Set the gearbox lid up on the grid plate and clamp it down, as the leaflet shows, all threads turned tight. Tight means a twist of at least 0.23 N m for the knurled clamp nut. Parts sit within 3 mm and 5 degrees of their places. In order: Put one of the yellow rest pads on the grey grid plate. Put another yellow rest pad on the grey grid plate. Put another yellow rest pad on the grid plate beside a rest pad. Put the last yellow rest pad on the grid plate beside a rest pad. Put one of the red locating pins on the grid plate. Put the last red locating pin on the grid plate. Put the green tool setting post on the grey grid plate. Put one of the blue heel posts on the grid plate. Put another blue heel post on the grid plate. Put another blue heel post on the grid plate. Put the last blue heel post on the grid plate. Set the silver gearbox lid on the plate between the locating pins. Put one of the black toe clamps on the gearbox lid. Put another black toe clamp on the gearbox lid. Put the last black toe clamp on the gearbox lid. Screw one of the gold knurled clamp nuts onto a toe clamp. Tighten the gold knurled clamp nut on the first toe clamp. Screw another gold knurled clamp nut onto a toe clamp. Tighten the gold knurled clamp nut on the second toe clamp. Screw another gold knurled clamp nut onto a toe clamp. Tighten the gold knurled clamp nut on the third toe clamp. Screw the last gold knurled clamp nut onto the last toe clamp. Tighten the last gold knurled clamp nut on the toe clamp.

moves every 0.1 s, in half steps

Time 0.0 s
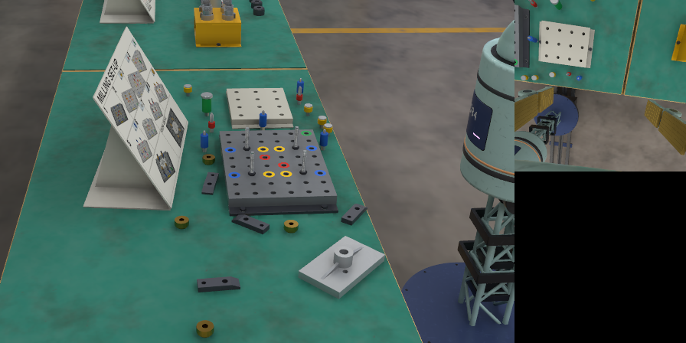C530 R533656771500600500489500599176e600484727

R500500500500500500460
R501500494500502500460
R504502486500504500460
R507512469500510500500
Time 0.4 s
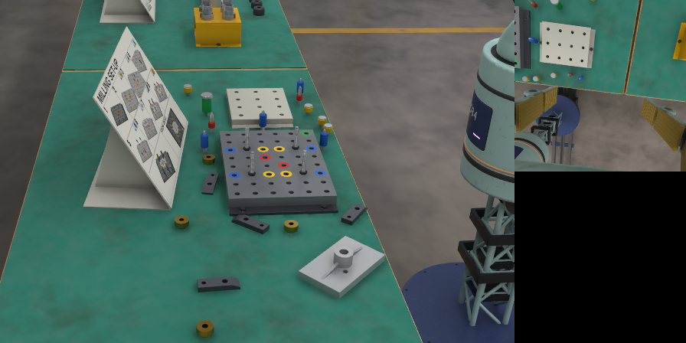C530 R534656768500600500492500600159e600483727

R510526450500516500460
R513538434500520500460
R515544423500524500460
R518550418500526500460
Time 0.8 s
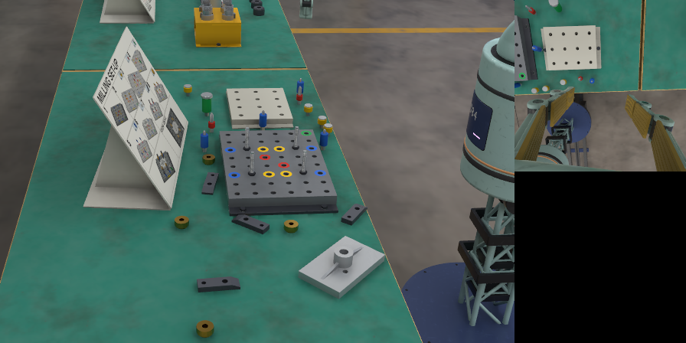C530 R537665753500600501509499600101e597483722

R519552416497524501460
R518552418497524501460
R518554418497524501462
R519556416497522501500
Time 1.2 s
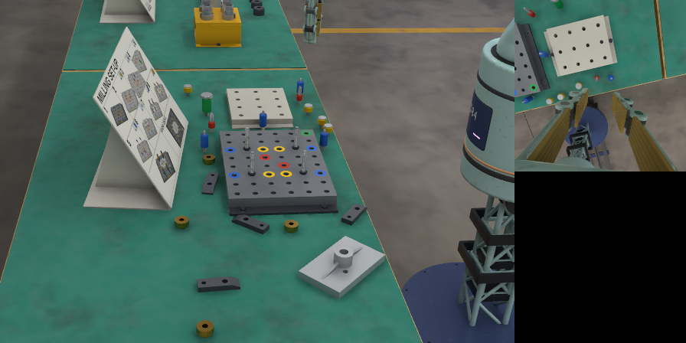C530 R541677735500600502528499596044e589486715

R520554419497522501500
R518554418496522500500
R516556417496520500500
R518558418497520501500
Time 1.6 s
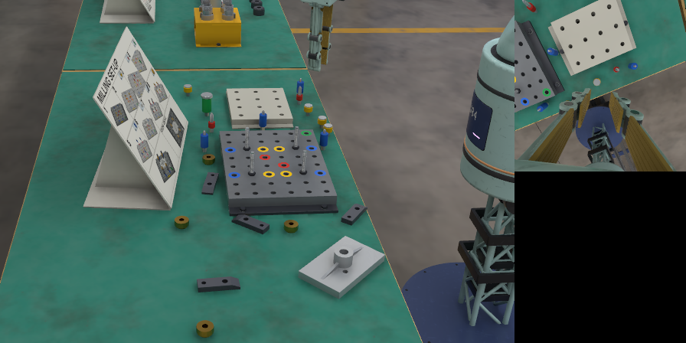C530 R545690716500600501543499590042e578491708

R520558419497520501500
R518558418497520501500
R517560420497520501500
R518558425497518501500
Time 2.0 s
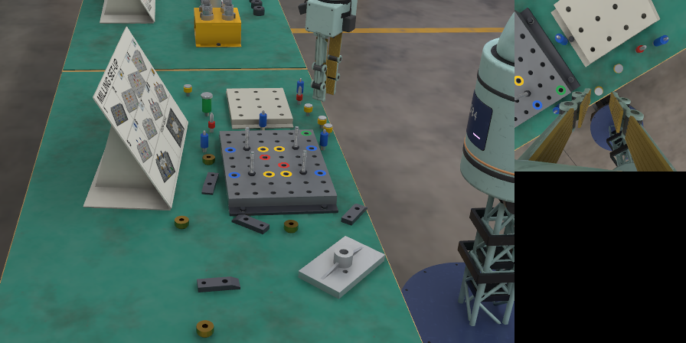C530 R548703698500600500557500582042e565500697

R516552437498514499500
R511540453500510500500
R504528470500506500500
R502514485
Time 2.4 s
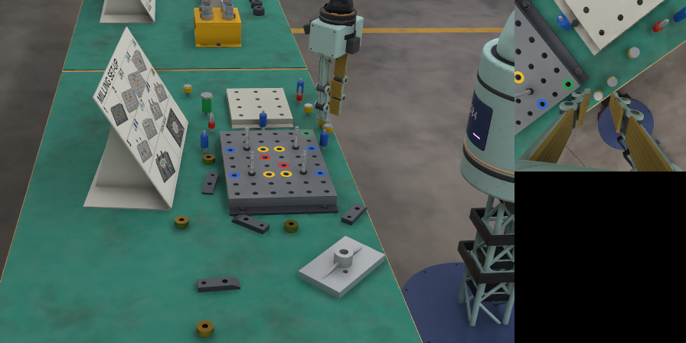C530 R551711689500600501562499578042e555508688

hold
hold
R499500502
hold
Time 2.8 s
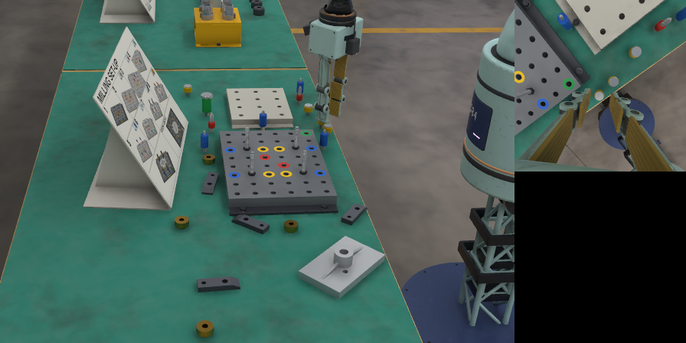C530 R551711689500600500562500578042e554509688

hold
R501508498
R502516497500502500500
R502528497
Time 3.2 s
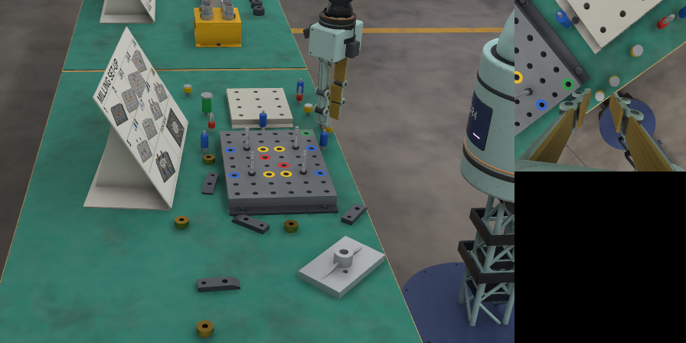C530 R551714688500600500563500578042e552511688

R501534498
R499532497
R501522498
hold
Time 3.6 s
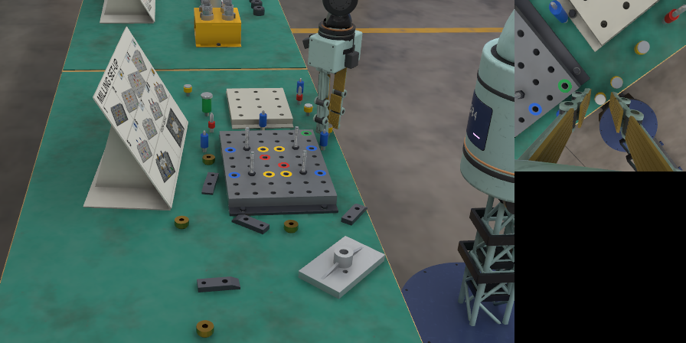C530 R551720688500600500563500578042e547517688

hold
R500500500
R500502500500500500460
R500500500500500500460
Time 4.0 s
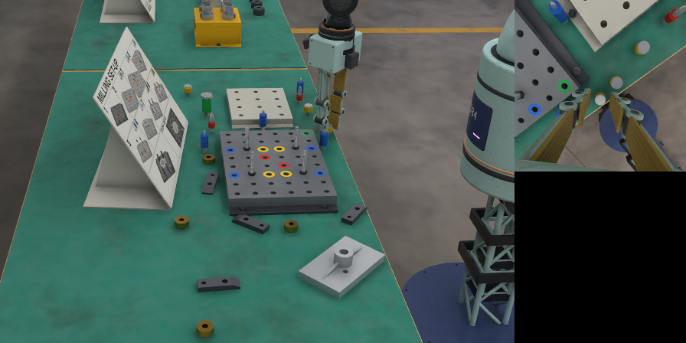C530 R551720688500600500563500578039e546518688

R500500500500500500460
R500500500500500500467
hold
hold
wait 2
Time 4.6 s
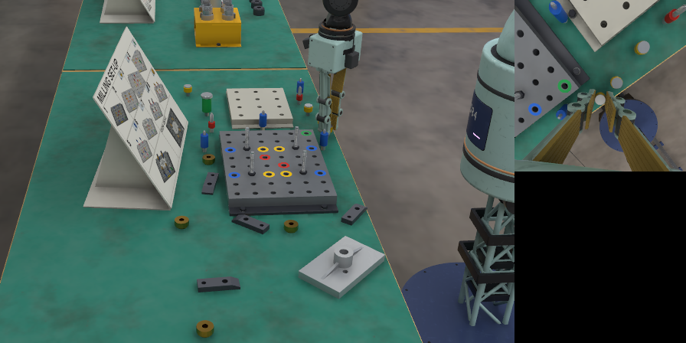C530 R551720688500600500563500578022e546517688

R500490500
R500478500500498500500
R498458492500496500500
R491444481500492500500
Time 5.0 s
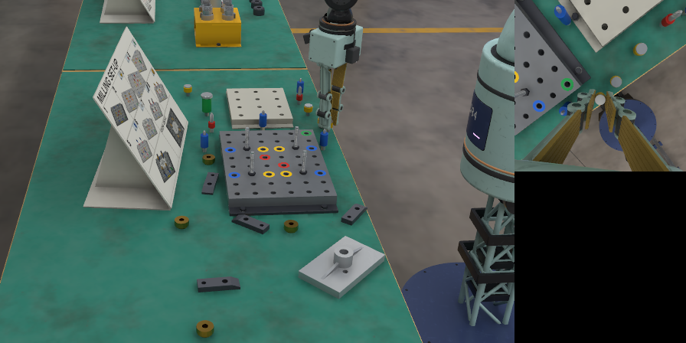C530 R551715687500600500562500579022e551512687

R484438460500484500500
R474440445498478499500
R468450435499476497500
R465458429501472498500
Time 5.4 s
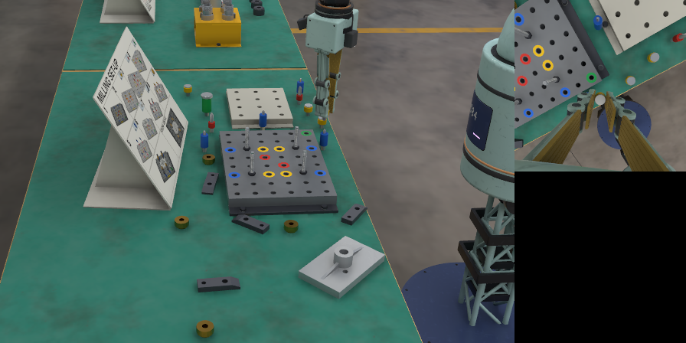C530 R546702676500600500549500587022e562501677

R462464422500470500500
R465472421497472501500
R463480420497472501500
R462484418497472501500
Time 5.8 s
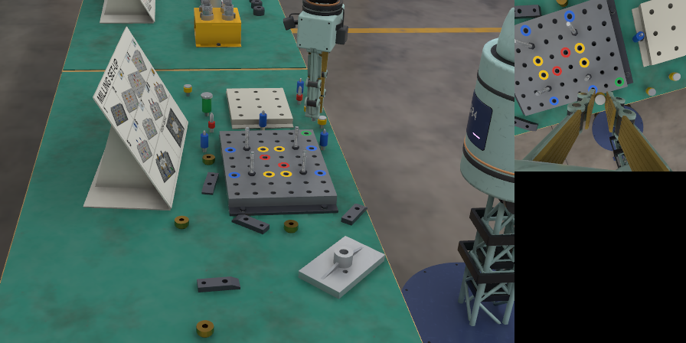C530 R537695659500600502528498596022e568497663

R462490418497472501500
R462498418495472501500
R462508418495472501500
R463516420497474501500
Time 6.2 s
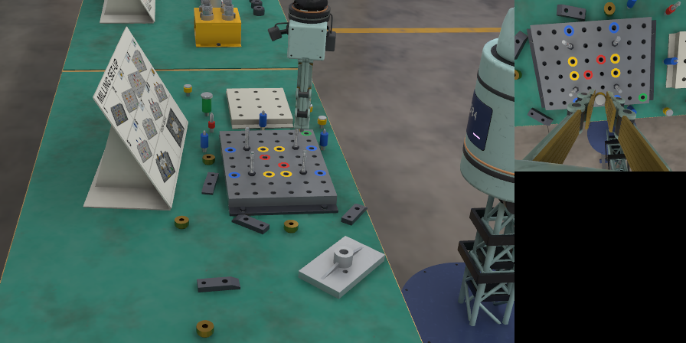C530 R529695641501600502507498600022e568499651

R466530424497476501500
R469542433496480502500
R477552452496486502500
R485554470496490502500
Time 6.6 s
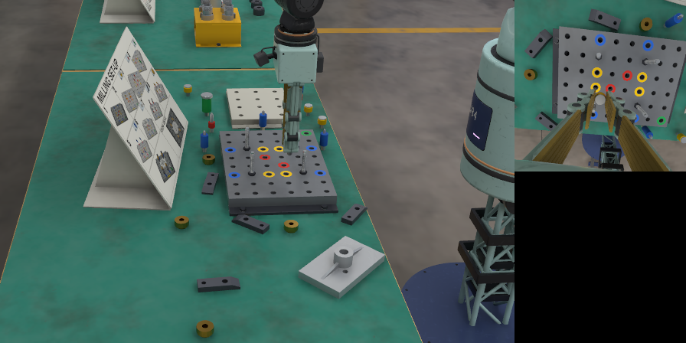C530 R523703627501600502492498600022e562509640

R492546486
R498530496496500502500
R501514503
R501504503
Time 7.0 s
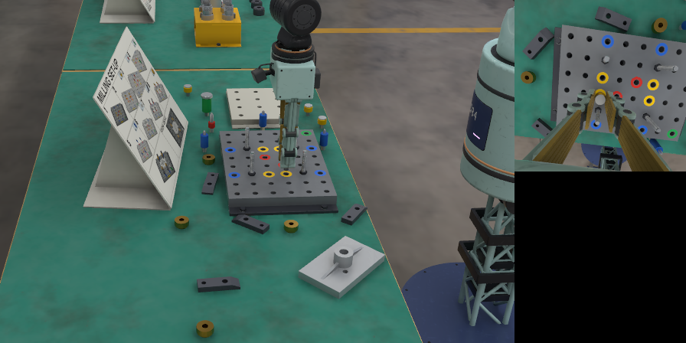C530 R521710625500600500489500599022e557514638

hold
hold
R500508500
R501516498
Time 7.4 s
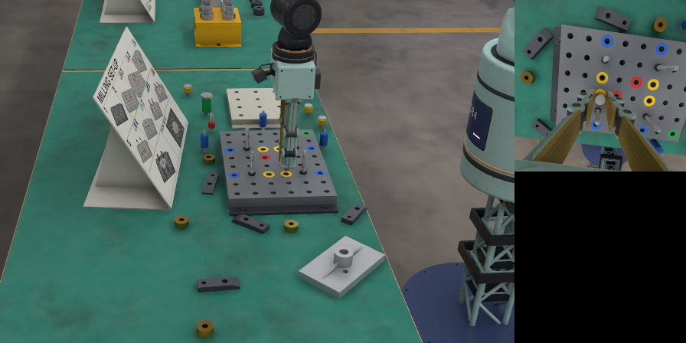C530 R522711625500600500490500599022e557514638

R500518500
R500514500
R500512500
R500514500
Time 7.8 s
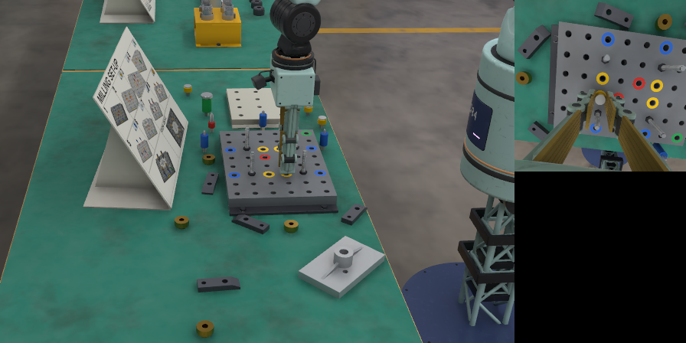C530 R522714624500600500490500599022e554517637

R502512501
R502508501
R500504500
hold
